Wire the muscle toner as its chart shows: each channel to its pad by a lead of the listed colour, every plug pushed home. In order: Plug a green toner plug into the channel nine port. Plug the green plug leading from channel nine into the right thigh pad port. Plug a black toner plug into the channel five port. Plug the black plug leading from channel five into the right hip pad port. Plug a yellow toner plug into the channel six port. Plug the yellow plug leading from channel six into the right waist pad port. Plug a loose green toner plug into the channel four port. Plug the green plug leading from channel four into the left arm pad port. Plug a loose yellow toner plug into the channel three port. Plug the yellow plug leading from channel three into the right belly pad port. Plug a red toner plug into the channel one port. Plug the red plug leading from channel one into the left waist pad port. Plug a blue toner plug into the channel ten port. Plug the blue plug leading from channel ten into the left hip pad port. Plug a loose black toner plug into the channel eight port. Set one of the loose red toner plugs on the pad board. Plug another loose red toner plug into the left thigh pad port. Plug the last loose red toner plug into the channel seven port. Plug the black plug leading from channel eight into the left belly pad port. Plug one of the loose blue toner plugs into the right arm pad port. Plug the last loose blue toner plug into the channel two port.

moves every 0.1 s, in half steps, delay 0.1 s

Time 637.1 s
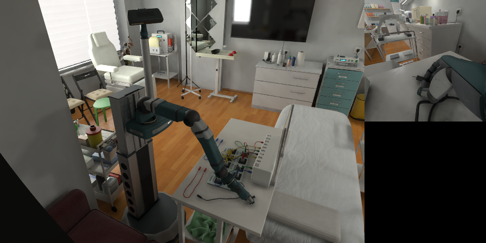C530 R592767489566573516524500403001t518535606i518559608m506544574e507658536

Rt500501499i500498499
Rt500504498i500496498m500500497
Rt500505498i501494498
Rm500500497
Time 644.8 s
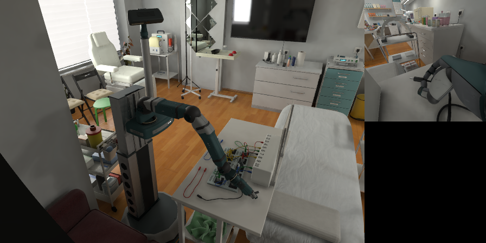C530 R596760491565573518526500403001t518535606i519556608m506544565e508653537

hold
R500486500t501505499i501495498
R500460500t500506498i501494497m500500499
R498428499497498501500m500501497
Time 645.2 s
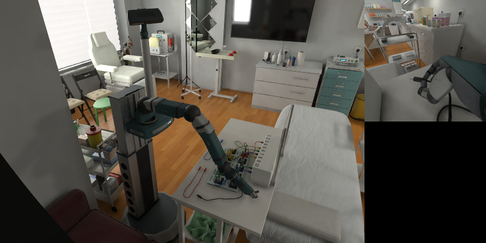C530 R596756491565573518526500403000t518535606i518556608m506544566e508649537

R497398501
R493394508487488506500t501507496i501493496
R485408519469474517500t502508496i502492496m500500499
R477438528458464524500t502510495i502491495
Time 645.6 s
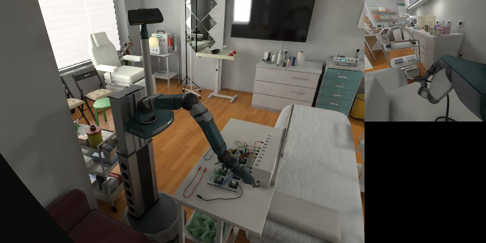C530 R594736492560579515535491407001t517535606i519556608m506545563e504630540

R475470532452458528500t501511494i502490494
R475490532449456528500t501512494i502488493
R475498532447456527500t501511494i502489493
R472498532448458526500t501507497i502493496m500500499
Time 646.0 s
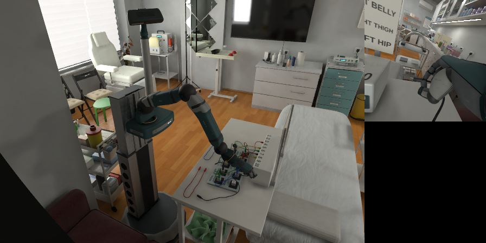C530 R587732498540592498565470430000t517535607i518556608m506545563e502622543

R472498532448458526500t501506497
R473500531447458527500i501494496
R473500531447458527500
R473500531448460526500
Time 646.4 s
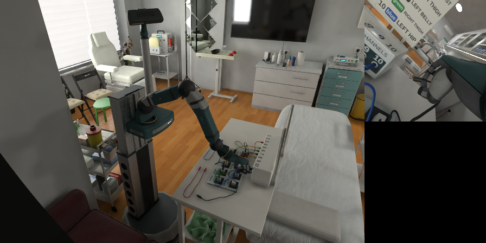C530 R581732503526592471588465468001t518535607i519556608m506545562e501617547

R471498530447460525500
R470500531446460526500
R470500531444460525500
R473510526450464522500
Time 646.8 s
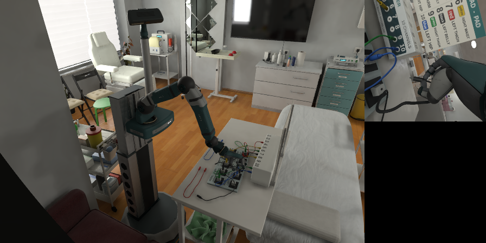C530 R574731509524579443597477508001t518535607i519556608m506545562e501614550

R479528520459472518500
R486544513472482512500
R494554506488492505500
R499554502
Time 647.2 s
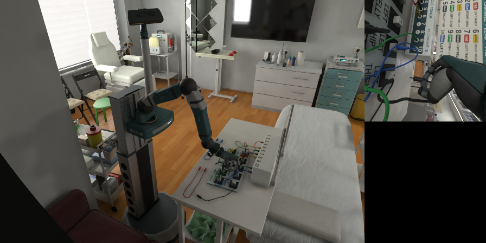C530 R571739511526568431596490526001t518535607i519556608m506545562e504620550

R500546500
R498532499
R500514500
hold
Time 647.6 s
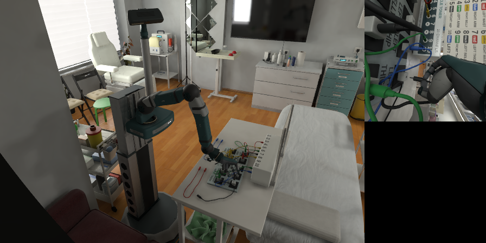C530 R571746511526568431596489526001t518535607i519556608m506545562e507626548

R499500502
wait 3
R498502499
R497506501
R497506501
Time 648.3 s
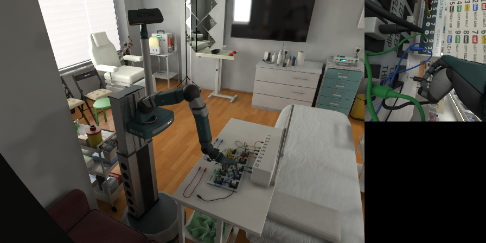C530 R571746511526568431596489526001t518535607i519556608m506545562e507627548

R499504502
R500504500
R500506500
R500506500
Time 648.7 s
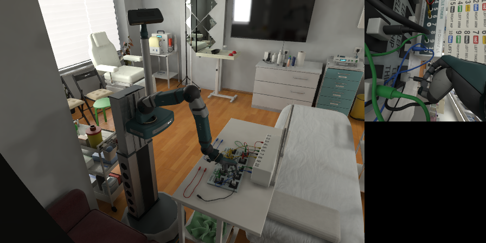C530 R571748511526568431596489526001t518535607i519556608m506545562e508628548

R500506500
R500508500501500503500
R503508499500498507500
Rt501507496i501493496
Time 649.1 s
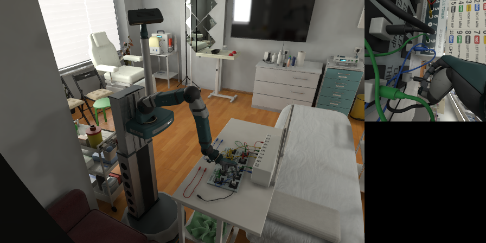C530 R571749511525569432596491526001t517535607i519556608m506545562e508628548

Rt501509496i501492496
Rt501510495i501491495
Rt502511494i502490494
R500504500t502513493i503488492
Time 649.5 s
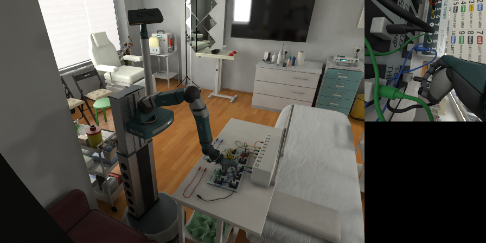C530 R571749511525569432596492527000t517535606i518556608m506545562e508628548

R500510500t502514493i503487492
R500514500
R500514500
hold
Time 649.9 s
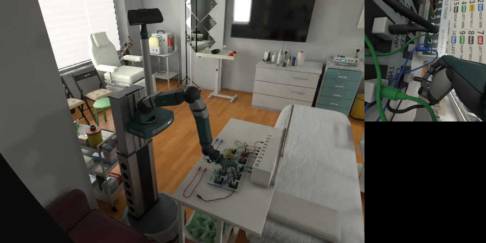C530 R571750511525569432596492527000t517535606i518556608m506545562e508629548

hold
R500504500m500500501
R500500500t502509495i502492494m500499503
R499500502t501501500i500501498m500498507
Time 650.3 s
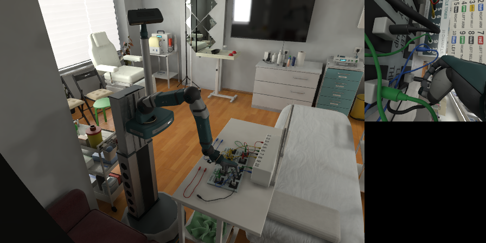C530 R571750512525569432596492527000t517535606i518556608m506545563e508629548

R498494503t501495501i499507499m500500508
R493476517500498500500t501494502i499508500m500500507
R488454528500496500500t500494501m500500505
R489424531500496500500t500498499
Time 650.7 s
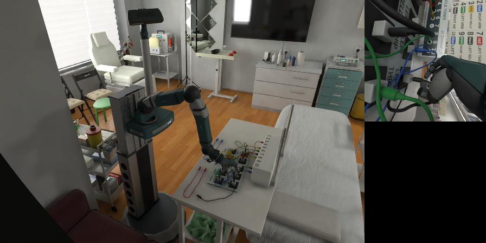C530 R570747514525569432596492528007t518531608i518563608m506544572e507624550

R490408525503498499500t500498499i500502500m500500502
R493422512516510493500
R495450497533524487500
R496482486546534480500
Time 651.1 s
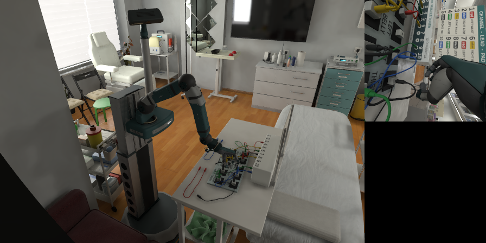C530 R568730519526573437596487524011t518529607i518566608m506543574e499610554

R496506486553540475500
R496512486554544474500
R495508485554544474500
R495504485555544472500
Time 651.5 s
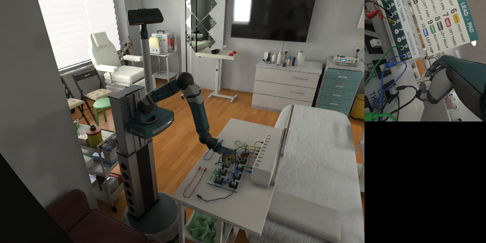C530 R568731517525589462594468486011t518528607i518566608m506543574e498610551

R494502487555544472500
R494500487554544471500
R494502487554544471500
R494506487555544469500
